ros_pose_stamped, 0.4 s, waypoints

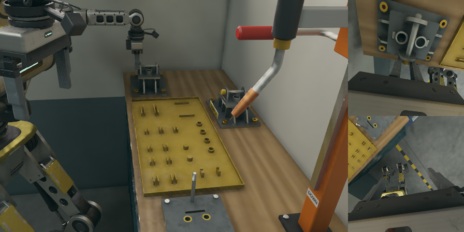R 349 -257 395, 0 0 -100, 0 -100 0, 110. L 167 620 101, 0 0 -100, 40 -92 0, 21. Base. Camera 683 -681 653, -22 84 -50, 96 27 4
right_pose: {position: {x: 0.3494, y: -0.2570, z: 0.3954}, orientation: {x: -1.000, y: 0.000, z: 0.000, w: 0.001}}
right_gripper: {position: 0.1100}
left_pose: {position: {x: 0.1667, y: 0.6195, z: 0.1007}, orientation: {x: -0.979, y: -0.205, z: -0.003, w: 0.001}}
left_gripper: {position: 0.0212}
base: {forward: 0.0000, left: 0.0000, turn_left: 0.000}

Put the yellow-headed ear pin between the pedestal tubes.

right_pose: {position: {x: 0.3495, y: -0.2569, z: 0.3956}, orientation: {x: -1.000, y: 0.000, z: 0.000, w: 0.001}}
left_pose: {position: {x: 0.1666, y: 0.6196, z: 0.1037}, orientation: {x: -0.979, y: -0.206, z: -0.003, w: 0.002}}
left_gripper: {position: 0.0398}
base: {forward: -0.0001, left: 0.0000, turn_left: 0.000}
